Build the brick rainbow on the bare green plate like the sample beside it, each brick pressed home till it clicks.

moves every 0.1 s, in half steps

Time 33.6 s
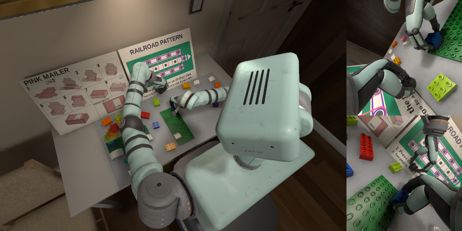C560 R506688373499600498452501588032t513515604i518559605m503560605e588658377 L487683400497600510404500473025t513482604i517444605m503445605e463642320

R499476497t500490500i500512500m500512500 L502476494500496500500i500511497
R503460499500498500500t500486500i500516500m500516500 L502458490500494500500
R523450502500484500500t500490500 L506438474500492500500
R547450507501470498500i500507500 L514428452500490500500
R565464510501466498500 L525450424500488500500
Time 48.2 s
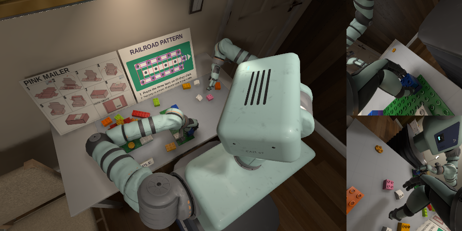C560 R556678411476597502486499401067t512499604i518579606m503579605e619636384 L526686338501600500412500452026t513481604i518443606m503442605e438641300

R460508555503470508500 Lt502480495
R456516558502476507500 L500500496
R457526556503484503500 Lt502479494i499513496
R470534538
R485534518503498499500
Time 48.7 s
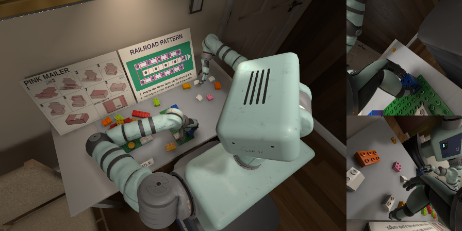C560 R545684426471596498505499400067t512499604i518579606m503579605e591635388 L526686338501600500412501452026t513481604i517443605m504442605e438641300

R494522504
hold
hold
hold
hold
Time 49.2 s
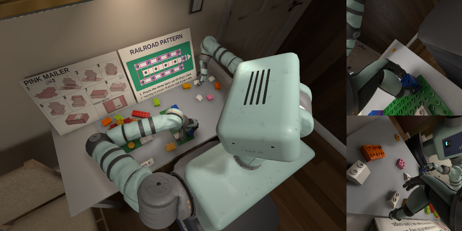C560 R544687427471596498505500400067t512499604i518579606m503579605e586635388 L526686338501600500412501452026t513481604i517443605m504442605e438641300

hold
R502496494
hold
hold
hold
R500510494t500506500i500495500m500494500
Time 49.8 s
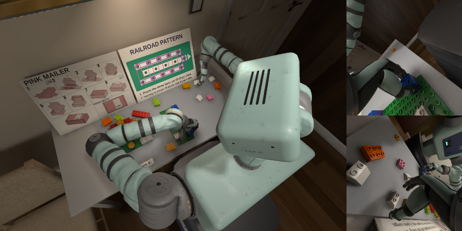C560 R544687427471596498505500400067t512499604i518579606m503579605e587635388 L526686338501600500412501452026t513481604i517443605m504442605e438641300

R499524491500502500500t500511500i500490500m500488500
R501522492t500512500i500489500m500488500
R502514494t500511500i500489500m500488500
Rt500511500i500489500m500488500
Rt500510500i500488500m500489500 Lt501479495i500514496
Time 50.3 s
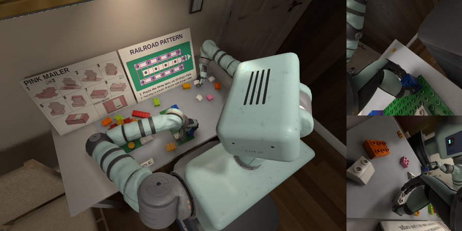C560 R544693426471596498504499400037t512514605i518564606m503563605e586638387 L526686338501600500412501452026t513481604i517443605m504442605e438641300

Rt500509500i500494500m500495500
Rt500498500m501500500
Rt501510498i500493498m500497499 Lt501480494i499513496
Rt502523493i499484495m500492497 Lt501481495
Rt503532488i499479493m500489496 Lt500483495i500512496m500506498
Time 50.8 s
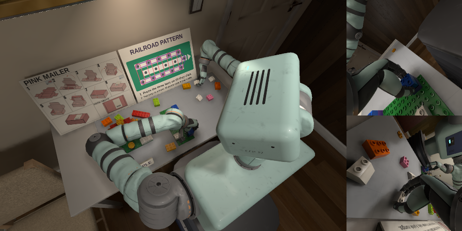C560 R544692426471596498504500400027t513518604i518558605m504558605e586638387 L526686338501600500412501452026t513481605i517443605m504442605e438641300

Ri499480493
Rt503531488i500478492m500487496 L499504497t501482495i500512497
R500494496t503529489i500479492 L499510497t501479494i499513496m500507498
R500490496t503527490i499480493m500488496 L499512497t502475492i499516495m500508497
R500480496t502523493i498484495m501491497 L499514497t502474492
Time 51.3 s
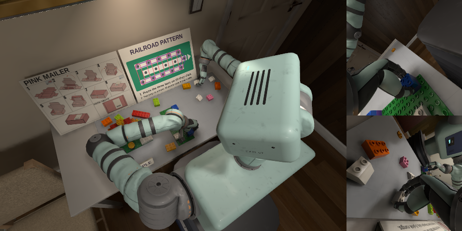C560 R544692426471596498504500400026t512519604i519557605m503557605e586637387 L526687338501600500412501452026t513481604i517443605m504443605e438642300

R501458496t502519495i498487497m501492498 L498516499i500517495
R501440496t502516496i499489497m501494498 L498518499m500509497
R501458496t501514497i500490498m500494498 L498518499t502474491i500517494
R501484498t501511497i500492498m500495498
Rt501511498i500493498 Lt502474492i500516495
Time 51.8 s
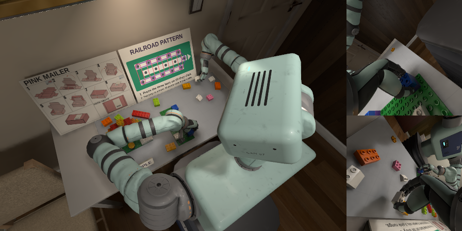C560 R544683426471596499504500400027t513518605i518557606m504557605e590634388 L526688338501600500412501452026t513482604i517444605m503443604e438642299

Rt501514496i499491497m500494498 Li500516495
Rt502520495i499488497m500493498 Lt503472491i499517495
Rt502523493i499486496m500492497
Rt502525492i500485495m500491497 Lt502473492
R498496499
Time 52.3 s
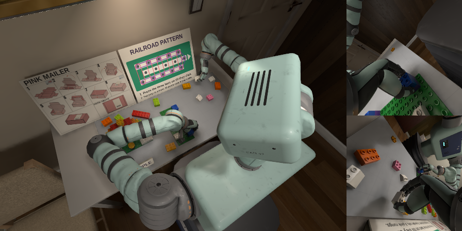C560 R544683426471596498504500400026t513518604i517557605m503557605e590634388 L526688338501600500412501452026t513482604i517444605m503443604e438643299

Rt502523493 Lt502475492i500516495
Rm500492497
R501498498t502522494i499486496 Lt502477493i500514495m501507498
Rt501521494i499487496 Li500515495
R494494489500504500500t501519495i499488497m500493498 L499502497t501488497i500508498m500504499
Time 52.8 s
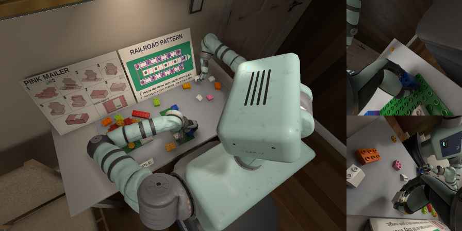C560 R544683426471596498504500400026t513518604i518557605m503557605e589634388 L526689338501600500412501452026t513482604i517444605m504443604e438643299

R481490476500510500500 L501498498t499500500i500500501m499500500
R466484459502518501500t501518496i500489497 L501496498t500501500i500499500m499499500
R450478440502528501500t501517496 L501496498t500501500i500498500m500498500
R441474426500534500500t501516496i500489497m501494498 Lt500501500i500498500m500498500
R435472419497536501500i499490497 L499496497t500502500i500497500m500497500
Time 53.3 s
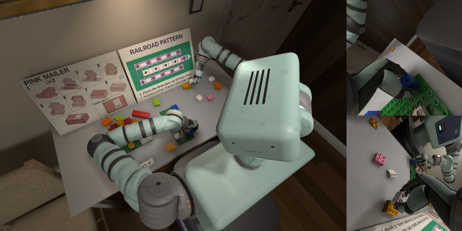C560 R534679414472596505484501401027t513518604i518557606m503557605e600639387 L527689339501600499412500452031t513485604i518441605m503441604e438643300

R431472418497538501500 L499486497t500507500i500491500m500492500
R428474419499538502500t501518496i499489497m500493498 L501468498t500512500i500486500m500486501
R428474419499538502500t501520495i500488497 L491450495502506501500i500487500m500487501
R431474418499538502500i500488496m500493497 L475436486500514500500
R431476418499538502500 L454438476500522500500
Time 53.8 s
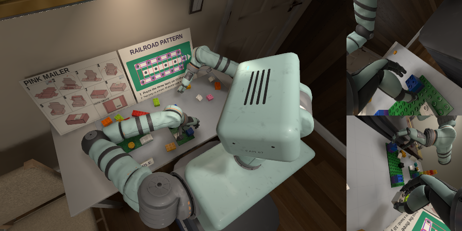C560 R515673393476596515451501413026t512518604i518557606m503557605e602644385 L524679338501600500410501457057t512496604i518427606m503427606e435634300

R427480416499538502500t501519495 L428456464500526500500t500501500
R427490416497538501500 L414476456500528500500
R429504417499538502500t502522493i499487496m500492497 L407492452498528499500
R436530426499536502500t502523493i499486496 L407502452498526499500
R449556442499536502500e459554472 L407510452499526502500
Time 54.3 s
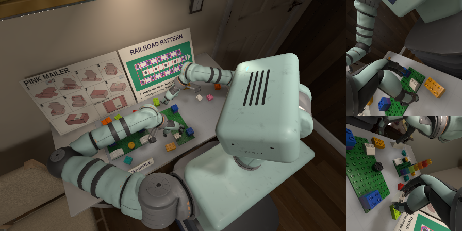C560 R496674372482596522424501435026t512518604i517557605m503557605e591647384 L501673326501600500402501480059t512497604i518426606m503426606e422624279

R468568460499532502500t502523493 L408514454499528502500
R484564479499526502500 L410516455497528501500
R495550492501516503500t502522494 L410516455497528501500
R501532496502506501500 L408516454499528502500
R503518499500502500500t501520494i500487496 L408516454499526502500
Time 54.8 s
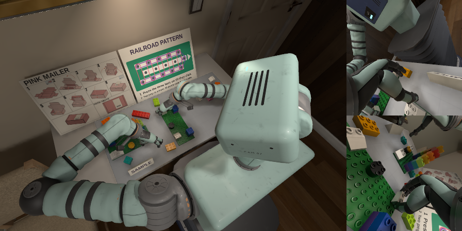C560 R492689367486596525413500451026t513518604i517557605m503557605e588659377 L476678314501600500400501506059t512497604i518426606m503426606e418620257

R503510499t501519495 L406516453499526502500
R503504499i500488497m501493498 L412518456499528502500
L418522458499526502500
R502500501t502519495i500489497 L436528467497522501500
L463532479497516501500
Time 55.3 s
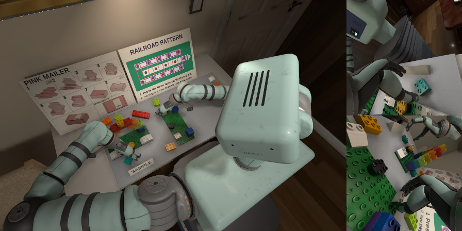C560 R492690366486596525412500452026t512518604i518557606m504557605e588660376 L454684303501600500404501529059t512497604i518426606m503426606e418617246

Rt502518496 L483526489499508502500
hold
L501500498
Rt502519495
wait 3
Rt502520494i499488496m500492497 L504496501
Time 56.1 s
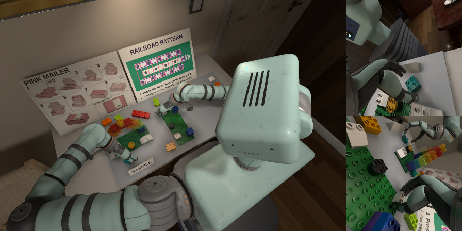C560 R492690367486596525412500452026t512518604i518557605m504557605e588660377 L451687302500600500405500532059t512497604i518426606m503426606e418618246

hold
Rt502521494
Rt503522494i499487496 L503498499
Rt503524493i499486496m500491497
Rt503525493 L503500499t500497500i500502500m501503500
L504512500500502500500t500491500i500508500m501508500
Rt503524493 L504524500t500488500i500511500m500512500
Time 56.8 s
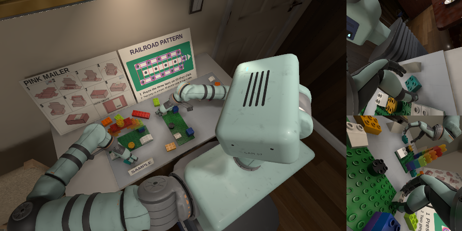C560 R492690366486596525412500452026t512518604i517557605m504557605e588660376 L452689302500600500405501533054t512494604i518428606m504428606e418619247

Rt503522494m500492497 L504524500t500488500i500511500m500512500
Rt502521494i500487496 L504516500t500489500i500512500m500512500
Rt502520495i500488497 Lt500491500i500506500m500506500
Rm500493498 Lt500497500i500506500m500505500
Rt502519495i500489497 Lt501496499i500504499m500503499
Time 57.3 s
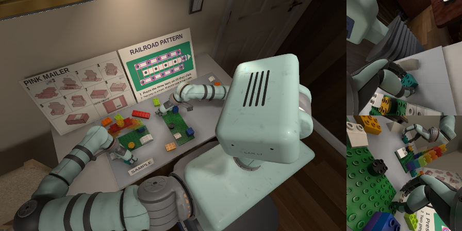C560 R492690366486596525412500452026t512518604i518557606m503557605e588660377 L452693302500600500406500533029t512483605i518441606m503441606e419622247

Lt502483495i500513496m500507497
Rt502518496 Lt503471489i499519493m500510495
hold
R502504501 Lt503470489i499519493m500511496
R502510501 L503496499
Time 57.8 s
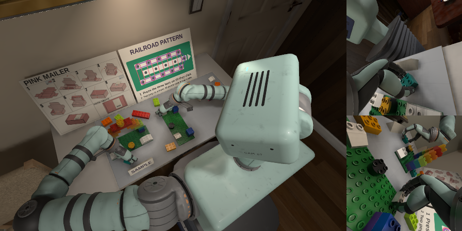C560 R492691366486596525412500452026t512518605i518556605m503557605e588660376 L452693302500600500406500533026t513481604i517443605m503443605e419622247

R502514501 L503490499t502472490
R501514503 L502482501t502474491i501517494m501509497
R500516504t503520495 L500460500t501478494i501515496m501508498
R500520504 L500442500t501480494i500513496m501507498
Rt502521494i499487496 L502456501t500482495i499511497
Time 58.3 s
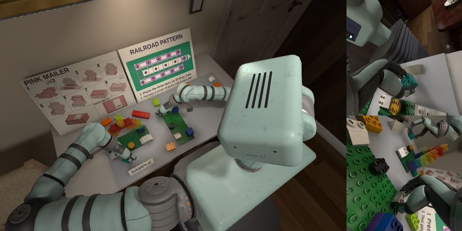C560 R492692366486596526412500452026t511517604i518556605m503556605e588660376 L452684302500600500406500533026t513481604i518443605m503442605e418617246

Rt503523494i499486496m500493498 Lt500485496i499510497m500507498
Rt503524493i499485495 Lt500486497m500506498
Rt504526492i500484494m500492497 Lt501483496i500511497m500507498
Rt504527492 Lt502480495i500512497m500508498
Lt502477493i500513496m500508497
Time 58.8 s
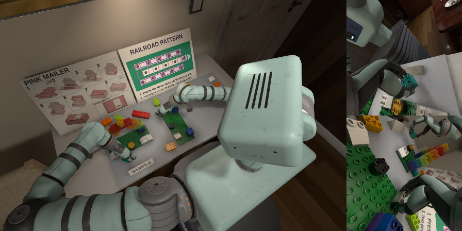C560 R491692366486596526412500452026t511517604i518555605m503556604e588660376 L452683302500600500406500533026t512482604i518443605m503443606e418616246

Rt504528491i499484494m501492497 L499498504t502476493i499514496
L498498506t502477493
Rt504527492i499484495 Lm501508497
Lt502478494
hold
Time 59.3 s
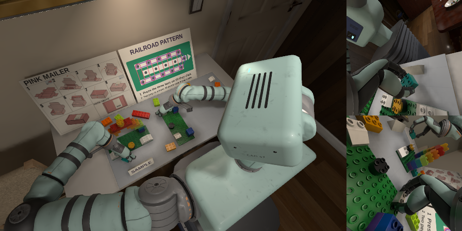C560 R491692366486596526412500452026t511517604i518555605m504556604e588660376 L452683302500600500406500533026t512482604i517443605m504443605e418617246

hold
R502506501t502514497i499492498m500496499 Lt502480495i500512497
R501496496t499500500i499500500m500499500 Lt502481495m500507498
R502494494t500499500i500501500m500501500
Rt500499500i500502500m500502500 Lt501482495i500511497
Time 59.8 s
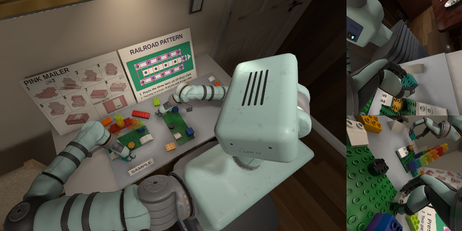C560 R491691366486596525412500452030t511515604i518557605m503557605e588660376 L451684303501600500406501533026t512482604i518443606m504443606e418617246

Rt500499500i501502500m500503500
R503492497t500498500i500503500m500503500
R503476499t501493500i500510500m500509500
R504458501500498500500t501489500i500515500m500514500 Lt502481495
R505434504496494499500t501486500i500518500m500518500
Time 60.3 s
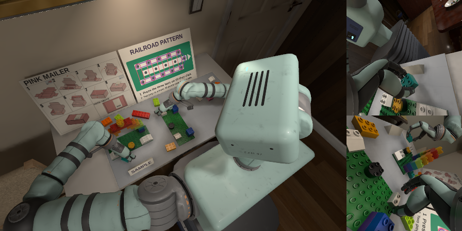C560 R492685366486596525413500451049t512507604i518569605m503569605e588658378 L452683303500600500406500533026t512482604i518443606m504443606e418616246

R510414506493490495500t501490500
R525408514491486495500e503440531
R543412523491484495500e519444529
R566436536490484494500
R582468549490486492500
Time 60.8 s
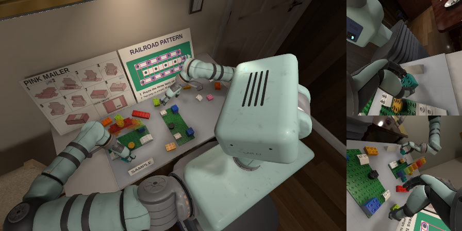C560 R502665372488598515420500440067t513499604i518579605m503579605e592643386 L452683302501600500406501533026t512482604i518443606m504443606e418616246

R589498553492484493500
R590520551492484493500
R588534551490484492500
R586542550491486490500
R586544550493486491500
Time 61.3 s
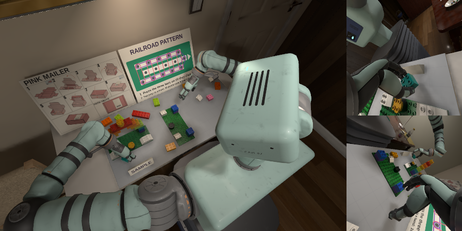C560 R526672386494600506430500429067t513499604i518579605m503579605e611641385 L452683303500600500406500533026t512482604i518443606m504443606e418616246

R585544547493484491500e540510485
R578546543493484491500
R569548539495488492500
R546546526497490492500
R525538512498492495500
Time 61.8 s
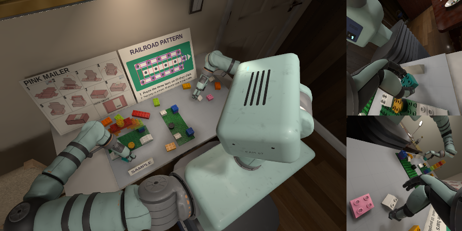C560 R542684396499600500438500421067t513499604i518579605m503579605e618643382 L452683303500600500406500533026t512482604i518443606m504443606e418616246

R511522504
hold
hold
hold
R501514498t500507500i500494500m500494500
R500528500t500513500i500489500m500488500
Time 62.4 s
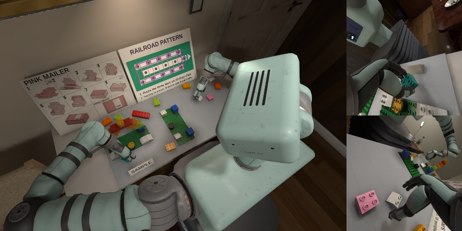C560 R543688397500600500439500420065t513500604i518578605m503578605e618645381 L452683303500600500406500533026t512482604i518443606m504443606e418616246

R500526500t500513500i500488500m500488500
R501516498t500512500i500488500m500488500
Rt500511500i500488500m500488500 Lt503482495
Rt500510500i500490500m500490500
Rt500508500i500495500m500496500
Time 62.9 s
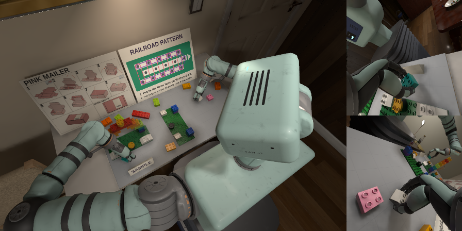C560 R543693397500600500439500420030t513517604i518559606m503560605e617648381 L452683303500600500406500533026t513482604i518443606m504443606e418616246

Rt500499500i500499500m500501500
Rt501511498i499492498m500497499 Lt501481495i499512496
Rt502523492i499484494m500492497
Rt503531488i499478492m500489496
Lt501480494
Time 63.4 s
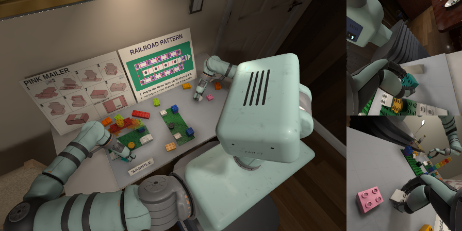C560 R543693397500600500439500420026t513520604i518558605m503558605e617648381 L452683303500600500406500533026t514482604i518443605m504443606e418616246

Rt503531487i499478492m501488496 Lt501479494i499513496
R503496499t503531488 Lm500508497
R503492499t503529489i499478493m501489497 Lt501478494i499514496
R501482498t502526491i500480494m500490497
R501458498t502524493i500483495m500491498
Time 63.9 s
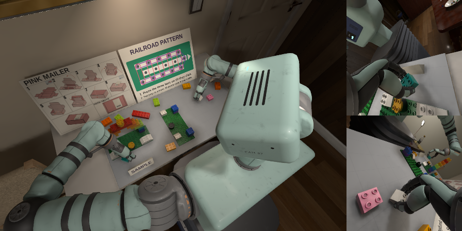C560 R543691397500600500439500420026t513520604i518557605m504558605e618647381 L452683303500600500406500533026t513482604i517443605m503443605e418616246

R503442499t502520494i499486496m500493498 Lt501479494
R503456499t501516496i499488497m500494498
Rt501513496i499490497m500495498 Lt500480494i500513496
Rt501512497i500491497
Rm500496499
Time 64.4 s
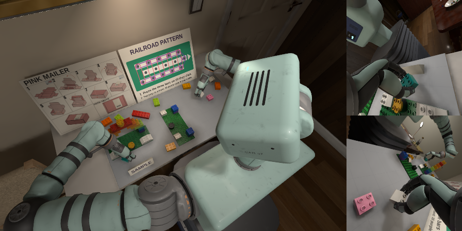C560 R543683397500600500439500420027t513518604i518557605m504558605e619642382 L452683303500600500406500533026t513482604i517443605m503443605e418616246

Rt502519495i499488496m500494498
Rt503527491i499483494m500492497
Rt503530490i499481494m500491497
Rt503530489m500490496
R503498499
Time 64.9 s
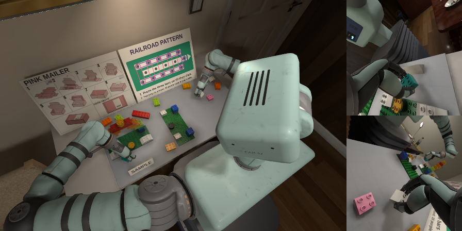C560 R543683397500600500439500420026t513519604i518557605m503558605e619642382 L452683303500600500406500533026t512482604i517443605m503443605e418616246

Rt503528490m500490497
Rt503526491i499482494m500491497
Rt502523493i499484495m500492498
R494494493500502500500t502519495i499487496m501494498
R482490485500506500500t502516496i500488497
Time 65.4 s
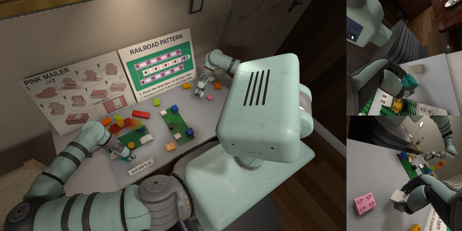C560 R543683396500600500439500421026t513519604i517557605m503558605e618642382 L452683303500600500406500533026t512482604i517443605m503443605e418616246

R466484472500508500500t502515496i500489497m501495498
R449476459500510500500t501514497i500490498
R436472450500514500500t501517496i499489497
R428470447500516500500t502521494i499486496m500493498
R427470444499516502500t502523493i499485495
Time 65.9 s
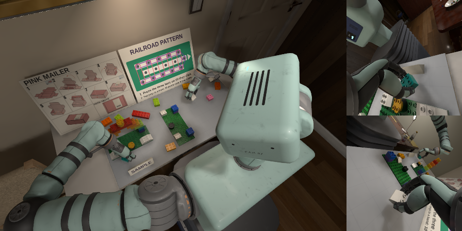C560 R528677386501600500430501428027t513518604i518557606m504558605e611642385 L452683303500600500406500533026t512482604i517443605m503443605e418616246

R426468442499516502500t502523493
R426472442499516502500m500492498
R426478442499516502500t502523493
R426490442499516502500e432512498
R425506444500516500500t502522494m500493498e431520491
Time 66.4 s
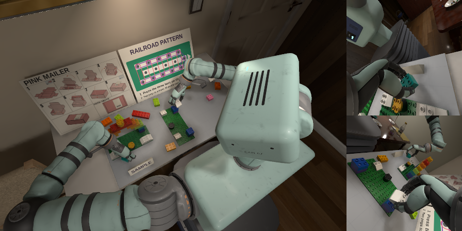C560 R507672370501600500420501439026t513519604i518557605m503557605e595642386 L452683303500600500406500533026t512482604i517443605m503443605e418616246

R436530450500516500500t502521495i500486496
R450554462501516503500t502520495i500487496m500494498
R471564474501514503500t501519495i500488496
R490558488501510503500t501517496i499489497
R499544497m500495498
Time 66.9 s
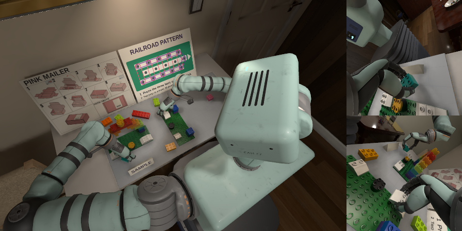C560 R495685361501600500413501450026t513518605i518557605m503558605e586652381 L452683303500600500406500533026t512482604i517443605m503443605e418616246

R501528503500502500500
R500518504
R500512504t501518495
Rt501519495i500488497m500494498
Rt501520494i500488496
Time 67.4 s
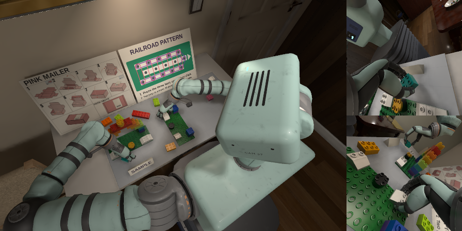C560 R494690361501600500413501451026t513518604i518557605m503557605e585654379 L452683302500600500406500533026t512482604i517443605m503443605e418616246

R502502501t502522494i500486496
Rm501493498
Rt502523493i499486496
R504500501t502524493
R502496501t502523494m500493498
R501494503
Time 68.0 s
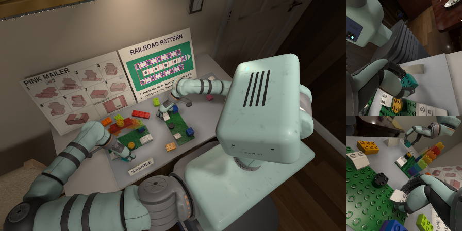C560 R494690362501600500413501451026t513519605i518557605m504558605e585654380 L452683303500600500406500533026t512482604i517443605m503443605e418616246

R500496504
R501498503t501520494i499487496m500493498
R502500501t501518495i499488496m500494498
R503502499t501516496i499489497m500495498
R503506499
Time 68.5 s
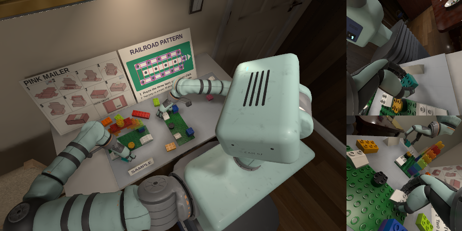C560 R494690362501600500413501451027t513518605i518557605m504558605e585654379 L452683302500600500406500533026t512482604i517443605m503443605e418616246

R503510499t501518495i500488497m500494498
R503516499t502520494i500487496
R503518499t502522494i500486496m500493498
R505518498t502525492i499485495m500493498
R505520498t502527491i499483494m500491497
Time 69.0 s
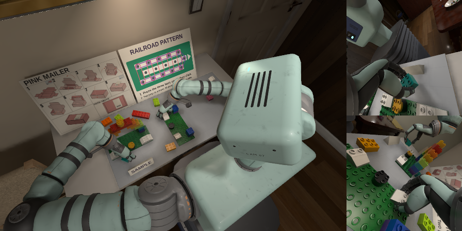C560 R494692362500600500413500451026t512518604i518556605m503557605e585655379 L452683302500600500406500533026t512482604i517443605m503443605e418616246

Rt503527491i499482494
hold
Rt503528491 Lt500479494
hold
R503514499t501514497i499491498m500496499
R503502497t500499500i500499500m500499500
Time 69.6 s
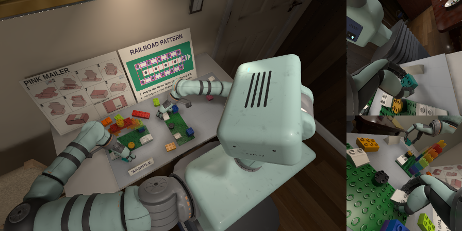C560 R494692362501600500413501451027t512518604i518556605m503557605e585655379 L452683302500600500406500533026t511482604i517443605m503443605e418617246

R503496497i500501500m500501500
Rt500499500i500502500m500502500
R503496497t500499500i500502500m500503500 L506486500500498500500
Rt500498500i500503500m500503500 L509472504500494500500
R503484499t500494500i500508500m500507500 L520464521500488500500
